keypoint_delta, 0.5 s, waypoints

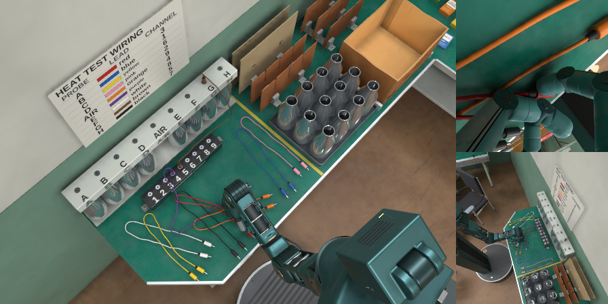R 91 1506 366, 46 84 -29, 71 -55 -44, 24, tips 0 30 107, 13 7 135, -14 8 138. Base. Camera 1505, 1 92 39, 100 -1 0

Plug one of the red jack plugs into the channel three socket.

R500489501511491493490508506t500499497i492495493m513493490 B500500500
